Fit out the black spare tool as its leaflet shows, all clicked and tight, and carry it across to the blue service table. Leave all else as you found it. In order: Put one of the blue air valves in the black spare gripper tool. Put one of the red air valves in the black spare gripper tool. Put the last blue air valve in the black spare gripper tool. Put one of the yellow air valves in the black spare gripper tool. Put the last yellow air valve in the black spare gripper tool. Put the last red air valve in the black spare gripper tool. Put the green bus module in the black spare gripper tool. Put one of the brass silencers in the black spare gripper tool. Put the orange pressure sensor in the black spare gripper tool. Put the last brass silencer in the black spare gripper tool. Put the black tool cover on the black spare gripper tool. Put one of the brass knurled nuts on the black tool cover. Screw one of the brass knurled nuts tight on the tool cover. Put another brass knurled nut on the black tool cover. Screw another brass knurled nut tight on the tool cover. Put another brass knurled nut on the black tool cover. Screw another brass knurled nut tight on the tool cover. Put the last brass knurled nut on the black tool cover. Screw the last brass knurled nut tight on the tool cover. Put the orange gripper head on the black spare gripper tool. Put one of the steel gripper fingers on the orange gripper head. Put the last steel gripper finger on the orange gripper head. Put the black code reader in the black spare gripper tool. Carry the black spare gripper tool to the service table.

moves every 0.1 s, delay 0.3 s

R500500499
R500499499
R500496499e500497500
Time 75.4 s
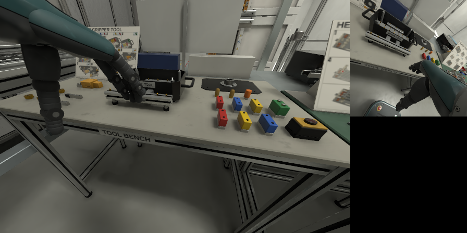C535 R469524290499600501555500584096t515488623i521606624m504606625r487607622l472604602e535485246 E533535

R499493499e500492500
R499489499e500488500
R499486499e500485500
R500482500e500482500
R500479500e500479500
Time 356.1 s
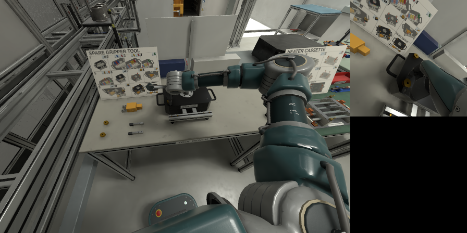C552 R493615369496600501489499599010t513529624i517563625m506545563r490543556l478542550e575547320 E483552

R499499499500504500500
R499499499500504500500
R499499499500504500500t512540480
hold
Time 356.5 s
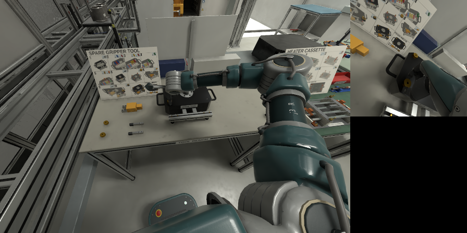C552 R493615369497600501492499600010t513529624i517563625m506545563r490543556l478542550e574547321 E483552

R499499499500502500500
R499499499500502500500i507464481
R499499499500502500500
R499499499500502500500
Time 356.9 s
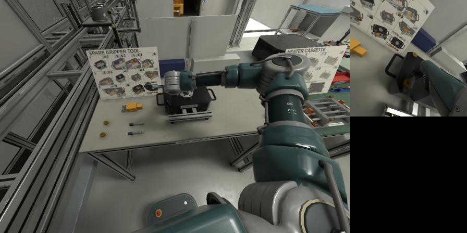C552 R493615369497600501496499600010t514529624i517563625m506545563r490543556l478542550e573548321 E483552

R499499499500503500500
hold
R499499499500499500500
hold
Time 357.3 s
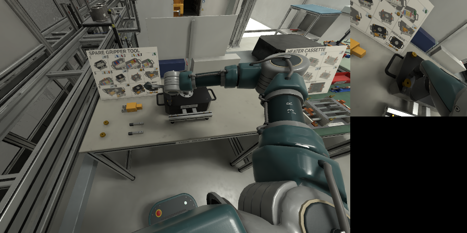C552 R493615369496600501498499600010t514529624i515563625m506545563r490543556l478542550e573548321 E483552

hold
hold
hold
R499499499500498500500t509530489i505474489
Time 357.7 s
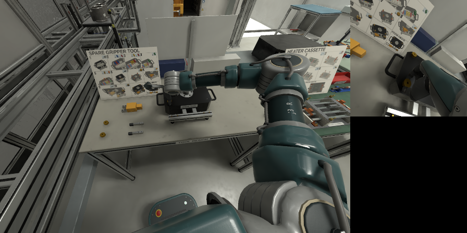C552 R493615369496600500497499600010t515529624i515563625m506545563r490543556l478542550e573548321 E483552

R499498499500495500500t503509498i501492498
R499498499500493500500t500499500i500501500
R499498498500493500500t500499500i500501500
R499498498500493500500t500499500i500502500
R500497498500493500500t500499500i500502500
R500497499500493500500t500494499i500506500m500500502r500499502l500499501
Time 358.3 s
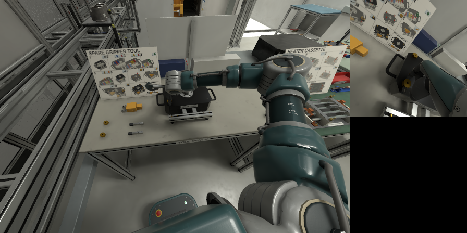C552 R493615369496600500491500600012t515527624i515564625m506545563r490543556l478542550e575548321 E483552

R500496499500493500500t500497500i500504500m500498504r500498504l501498504
R496487498t501493500i500508500m500500506r500499503l500499503
R490477497500497500500t501496500i500505500m500500506r500499506l501499505
R473475493501495500500m500500506e484486506
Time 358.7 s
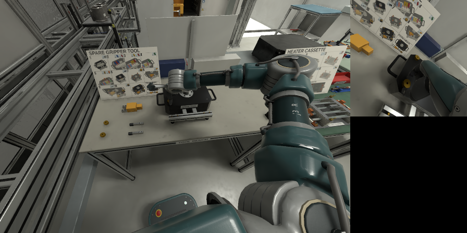C552 R493614369496600500481499598017t514525624i515568625m506545563r490543556l478542551e577548320 E483552

R456481489501492500500t500499500m500499505r500499505l500500503e469488512
R445490487500490499500l500500502e460493515
R442496487500490499500e458498514
R443500486501490500500m500500501r500500501e456501512
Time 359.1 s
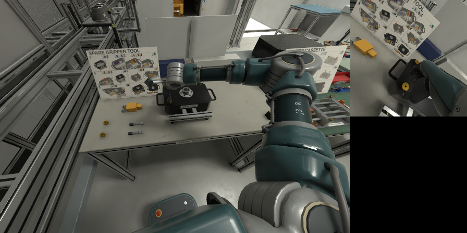C552 R488607368496600500474499597026t515519624i515575625m506544571r490541563l478540556e575544320 E483552

R443500486501490500500l501500501e455503510
R444499486501490500500e455501507
R443500486501490500500e453502505
R443500486501491500500l500499501e454503502
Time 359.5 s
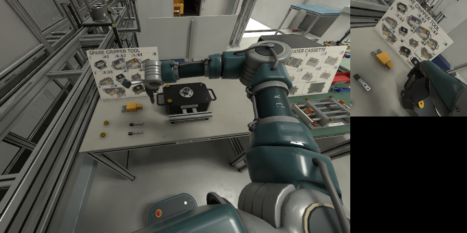C552 R466605363497600500461499592026t515518624i515575625m506544574r490540565l478540558e558542326 E483552

R443500486501490501500e452505500
R443500486501490501500e452506497
R443499486500490500500e452508494
R443500486500490500500e450509491
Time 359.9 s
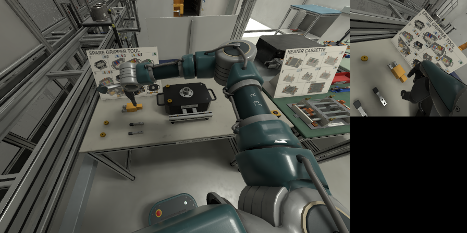C552 R443605357498600500449499586026t515518624i515575625m506544574r490540566l479539559e539543328 E483552

R444503486501490500500e450511488
R447511487502490501500e453520486
R453523488501491501500
R468537491501494501500
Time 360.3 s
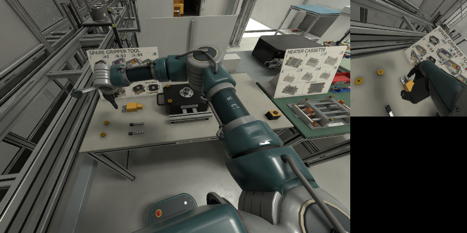C552 R420605352498600500437499578026t515518624i515575625m506544574r490540566l478539560e519545326 E483552

R483544495e484556489
R495542497
R501533500500501500500
R501517500
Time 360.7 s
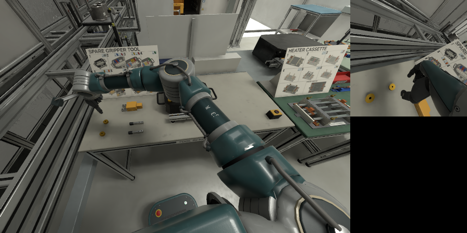C552 R401612348498600500428498569026t515518624i515575625m506544574r490540566l478539560e503552320 E483552

R501508499
R501502499
hold
R501500499
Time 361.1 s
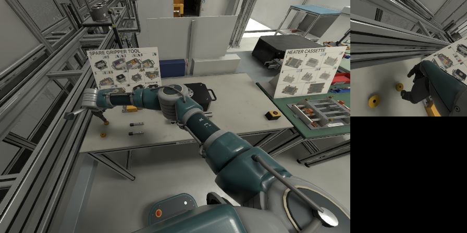C552 R400628348498600501428498569026t515518624i515575625m506544574r490540566l478539560e500569317 E483552

hold
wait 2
R502510497
R503520496499499501500t500503500i500498500
R503524496t500505500i500496500
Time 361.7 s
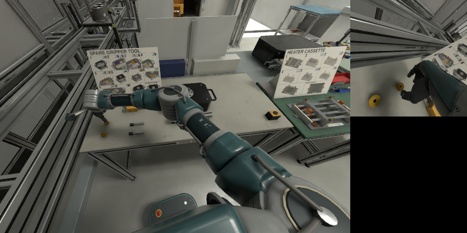C552 R400628348498600501428498569026t515518624i515575625m506544574r490540566l478539560e501570317 E483552

R501519499i500496500
R500512498t500504500i500496500
R500505498t500504500i500496500
R500501499i500496500
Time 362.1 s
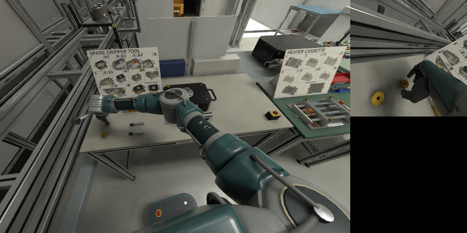C552 R401636347497600500427498569021t515522624i515573625m506544574r490540566l478539560e501573317 E483552

Rt500504500i500495500
R500500499t500504500i500495500
Rt500504500i500495500
Rt500501500i500499500
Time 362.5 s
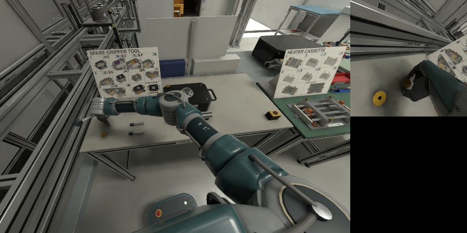C552 R401638347497600500427498569015t515526624i515568625m506544574r490540566l478539560e501575316 E483552

R501501499t500505499i500495499m500500499l501500499
Rt501509497i501491497m500500497r500500497l501500497
Rt501511497i502489497
R500498499m500500497r500500497l501500497
R500484499t500512497i501489497m500500497r500500497l501501497
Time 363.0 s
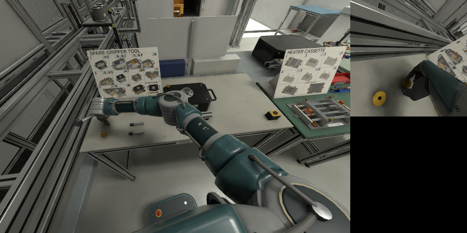C552 R401638347497600500427498569012t515527625i515565626m506544574r490540566l479539560e501575316 E483552

R500467499t501512497m500500497
R500451500m500500497r500500497l500500498
R502445500m500500497r500501497l500500498
R511445502
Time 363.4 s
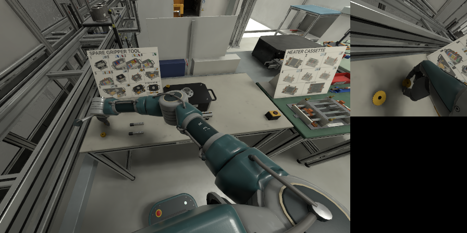C552 R401637347497600500427498569011t515528624i516564625m506544570r490540562l479539556e501575316 E483552

R523452503m500500497r500501498l500501498
R539468507e537482517
R550484509e547489517
R557495511m500501498r500501499l500501499
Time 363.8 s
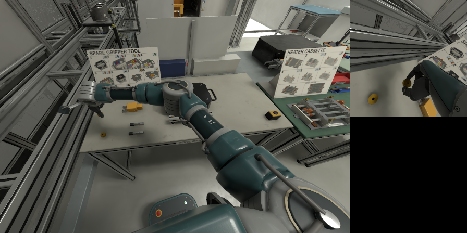C552 R402616347497600500427498569010t515529624i515564625m506544566r490541559l479540553e505565320 E483552

R558499510
R558501510
R557501510r499501499e556501502
R557500510e554498499
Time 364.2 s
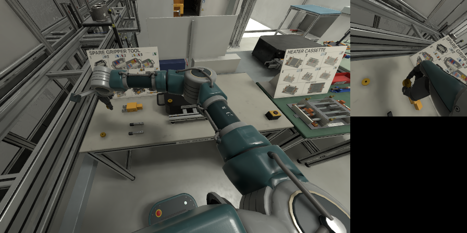C552 R420606351497600500427497569011t515529624i515564625m507544564r490541557l478541552e523560327 E483552

R556500509e552497496
R556501509
R556499510
R556499510
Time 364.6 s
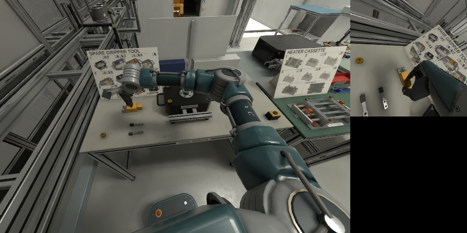C552 R444607356496600501427497569011t515529624i515564625m507545563r490542556l478541551e546560328 E483552

R556499510
R556500510e546498480
R556500510e544495478
R556500510
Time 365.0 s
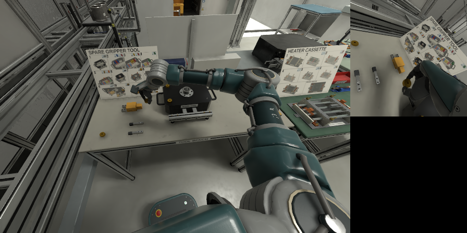C552 R467606360497600501427497569011t515529624i515564625m507545563r489542556l478541551e567559324 E483552

R556500510499499500500
R556499510
R556499510
R556499510
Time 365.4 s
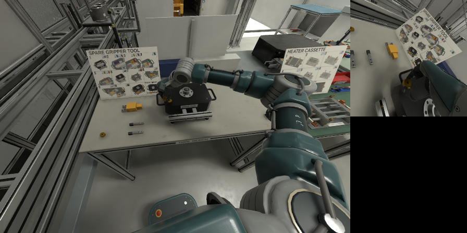C552 R490606365497600501427497569011t515529624i515564625m507545563r489542556l478541551e585559315 E483552

R556499510e526497474
R556499510e523496475
R556499510e519496478
R555502509e516498480
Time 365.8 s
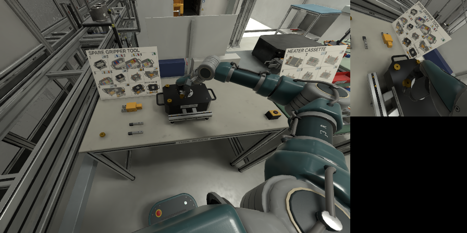C552 R513606369496600500427497568011t515529624i515564625m507545563r489542556l478541551e599559304 E483552

R551504509
R537509506t500511497
R521513503
R508510500
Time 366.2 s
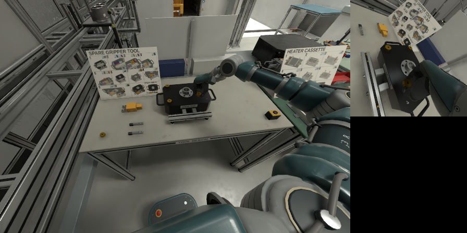C552 R536607374496600500427497568011t515529624i515564625m507545563r489542556l478541551e607557294 E483552

R502505499
hold
R499500499
hold
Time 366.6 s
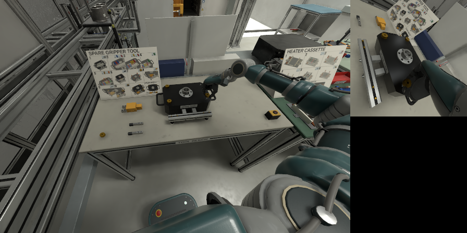C552 R547611376496600500427497568011t515529624i515564625m507545563r489542556l478541551e609558291 E483552

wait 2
R499499498
hold
R498499498
R498499498
hold
R499499498
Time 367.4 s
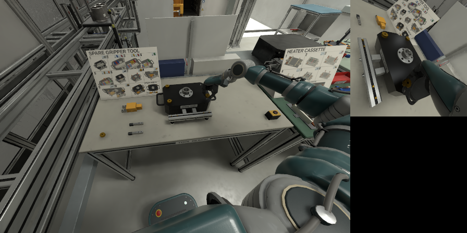C552 R547612376497600500427497568011t515529624i515564625m507545563r489542556l478541551e609558291 E483552

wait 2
R500502498
R500505498
R500507498
R500507498
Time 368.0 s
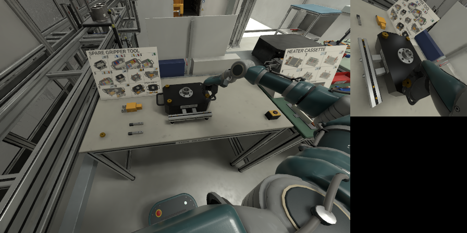C552 R547612376497600500427497568011t515529624i515564625m507545563r489542556l478541551e609558291 E483552

R499505498
hold
hold
Rt501506498i501494498m500500501r500500501l500500501
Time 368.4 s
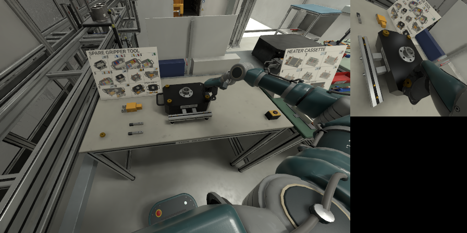C552 R547615376496600500427497568011t514529624i515564625m507545563r489542556l478541551e609559291 E483552

Rt500496500i500504500m500500502r500499502l500499502
Rt499495500i502505500m500500503r500499502
Rt493497500i507503500m500500503r500500502l501499502
Rt487502500i512498500r500500502
Rt485507500i513493500m500500502r500500502l501500502
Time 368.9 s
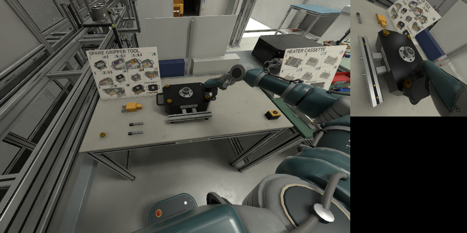C552 R547615376497600500427497568014t514527624i515566625m507545564r490542558l478541552e609559291 E483552

Rt491508500i509492500
Rt499510500i501491499r500500501
Rt507511500i495489498m500500501
Rt510512499i493488497r500500501
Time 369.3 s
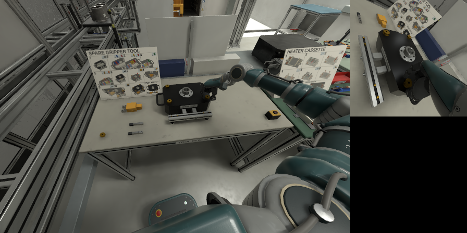C552 R547615375497600500427498568010t500529624i529564625m507545567r490542560l479540554e609559291 E483552

Rt511508499i495492497l500500501
Ri495492497m500500501
Rt511508499
Rt511508498i494492497
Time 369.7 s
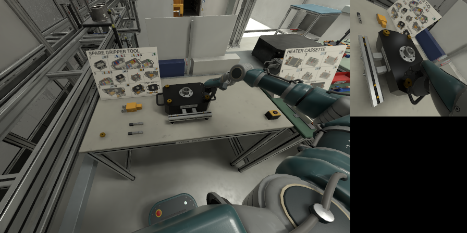C552 R547615375497600500427498568002t501535624i528558625m507545568r490542561l479540555e609559291 E483552

Rt512509497i494492496
Rt512510497i493491496
R500499499t512512496i495490496
Rt510513496i496489496r500500501
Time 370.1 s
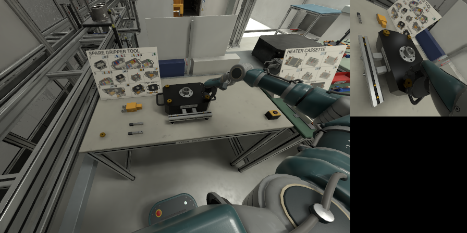C552 R547615376497600500427497568006t504531625i524560626m507545569r490542562l478540556e609559291 E483552

Rt508514496
Rt502499500i498501500
Rt500496500i499504500
Ri500504500
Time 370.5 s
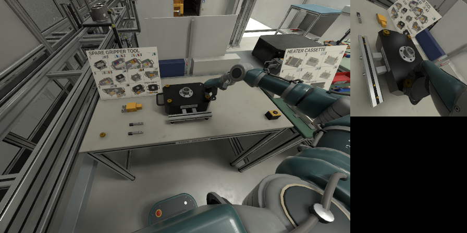C552 R547615376497600500427497568010t513529624i517564626m507545569r490542562l478540556e609559291 E483552

Rt495497499i504502499
Rt490501500i510499500
Rt486505500i513495500
Rt488508500i512493500
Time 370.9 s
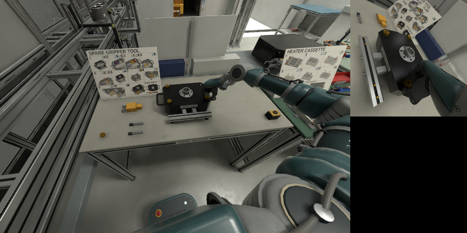C552 R547615376497600500427497568016t514525625i516568626m507545569r490542562l478540556e609559291 E483552

Rt495509499i504492499
Rt504511499i497490498
Rt509512499i493488497
Rt511508500m500500501
